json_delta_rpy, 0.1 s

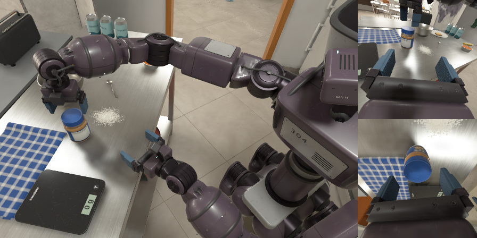R 737 -555 149, -1 1 -100, -83 56 1, 94. L 615 -311 128, 29 -96 -1, -96 -29 0, 94. Camera 772 89 741, -40 -52 -76, -82 57 5

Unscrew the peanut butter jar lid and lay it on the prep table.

{"right": {"position": {"x": 0.5, "y": -0.1, "z": -8.5}}, "left": {"position": {"x": 0.2, "y": -0.1, "z": 0.3}}}
